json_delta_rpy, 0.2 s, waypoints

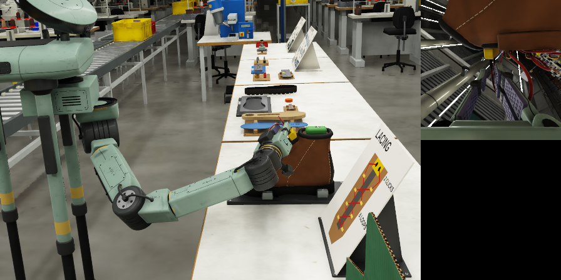R 771 -202 219, 41 90 18, -74 44 -52, 16. Base. Camera 463 -1659 647, 7 95 -29, 100 -8 -5

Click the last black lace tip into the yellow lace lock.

{"arm": {"position": {"x": -15.0, "y": -21.3, "z": 0.5}, "rotation": {"roll": -4.5, "pitch": 3.0, "yaw": -0.6}, "grip": 0.14}, "base": {"forward": -0.1, "left": 0.3, "turn_left": 0.0}}
